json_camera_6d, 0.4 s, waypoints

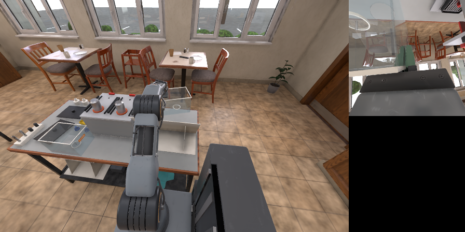R -105 -136 948, -11 23 97, -98 13 -14, 3. Base. Head -83 43. Camera 1529, 0 -73 -68
{"arm": {"position": [-0.105, -0.136, 0.948], "rotation": [0.157, 0.965, -0.210, -0.981, 0.128, -0.143], "gripper": 0.003}, "base": [0.000, 0.000, 0.000], "head": [-1.451, 0.750]}

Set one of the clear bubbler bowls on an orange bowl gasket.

{"arm": {"position": [-0.195, -0.176, 0.833], "rotation": [0.484, 0.868, -0.109, -0.815, 0.401, -0.418], "gripper": 0.000}, "base": [0.000, 0.000, 0.000], "head": [-1.451, 0.750]}
